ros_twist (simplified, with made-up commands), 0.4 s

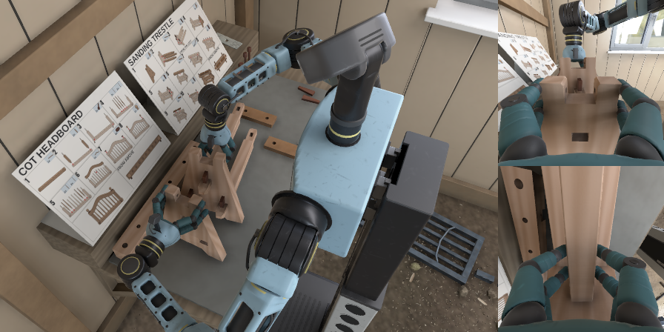R 417 -109 182, -1 10 -99, -99 -17 0, 29, tips 19 -22 130, 19 24 131, -19 23 131, -19 -22 130. L 398 104 251, -3 -100 -1, -100 3 0, 93, tips 18 54 131, 19 -56 132, -19 -63 131, -19 61 132. Base. Camera -14 579 1201, 26 -55 -80, -91 -42 0

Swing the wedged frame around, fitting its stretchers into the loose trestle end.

right_twist: {linear: {x: -0.082, y: -0.009, z: 0.044}, angular: {x: -0.09, y: -0.03, z: 0.66}}
right_gripper: {position: 0.014}
right_thumb: {thumb_x: 0.000, thumb_y: 0.000, thumb_z: 0.000}
right_index: {index_x: 0.000, index_y: 0.000, index_z: 0.000}
right_middle: {middle_x: 0.000, middle_y: 0.000, middle_z: 0.000}
right_ring: {ring_x: 0.000, ring_y: 0.000, ring_z: 0.000}
left_twist: {linear: {x: 0.000, y: 0.003, z: -0.001}, angular: {x: 0.00, y: 0.00, z: 0.00}}
left_gripper: {position: 0.079}
left_thumb: {thumb_x: 0.000, thumb_y: 0.000, thumb_z: 0.000}
left_index: {index_x: 0.000, index_y: 0.000, index_z: 0.000}
left_middle: {middle_x: 0.000, middle_y: -0.003, middle_z: 0.001}
left_ring: {ring_x: 0.000, ring_y: 0.000, ring_z: 0.000}
cmd_vel: {linear: {x: 0.000, y: 0.000}, angular: {z: 0.000}}
